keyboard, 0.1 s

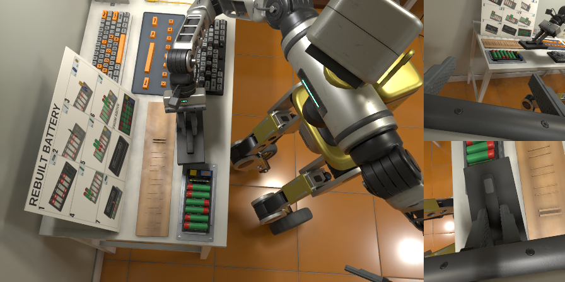R -22 965 415, 12 81 -57, -99 10 -5, 19. L 309 820 -22, -87 29 41, 41 -4 91, 110. Base. Camera 1059, 4 93 37, 100 -4 0

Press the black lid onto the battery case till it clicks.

R> d4 r5 s28 i1 e1 j1 x8
